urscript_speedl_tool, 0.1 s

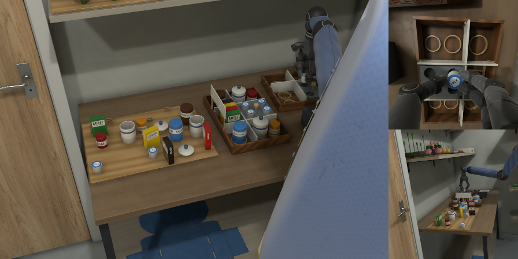R 454 921 1497, 0 100 4, -16 -4 99, 19, tips 0 -21 175, 15 20 178, -15 20 177. Base. Camera 1021, -1 63 78, 100 2 0

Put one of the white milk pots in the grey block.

speedl(in_tool([-0.001, -0.004, 0.032, 0.03, 0.00, 0.00]), a=5)
rq_move(248)
set_thumb([0.000, 0.000, 0.000])
set_index([0.000, 0.000, 0.000])
set_middle([0.000, 0.000, 0.000])
set_base([0.000, 0.000, 0.00])
